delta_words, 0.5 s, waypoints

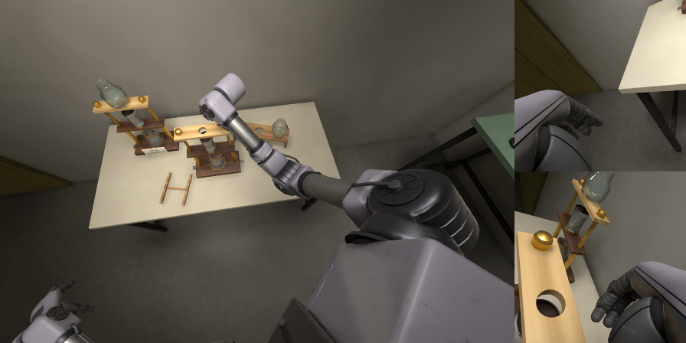R -175 593 478, -2 100 1, -80 -2 60, 38, tips 18 18 124, 22 69 124, 5 73 124, -13 75 122, -34 75 110. L -601 737 -145, 0 100 0, 81 0 -59, 96, tips 15 12 123, 26 -105 124, 5 -106 125, -16 -106 122, -40 -102 103. Base. Camera 932, 0 92 39, 100 0 0

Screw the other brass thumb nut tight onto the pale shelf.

R right 35 near 10 tipleft 1 open 10t496497500i501509501m500505501r500504500l500503500 L right 1 away 2 tipaway 0 B500500499
